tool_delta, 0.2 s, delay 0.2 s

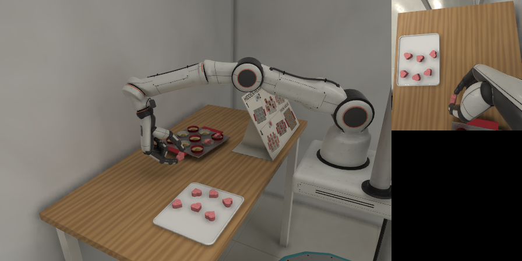R -98 596 1079, 78 61 13, -53 75 -40, 16, tips 21 39 176, 21 92 178, 9 63 97, -14 59 86, -30 57 78. Base. Camera 1558, -2 42 91, 100 4 0

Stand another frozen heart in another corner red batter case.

R436450527469510462485t500504499i500496499m500500500r500500500l501500500 B500500500
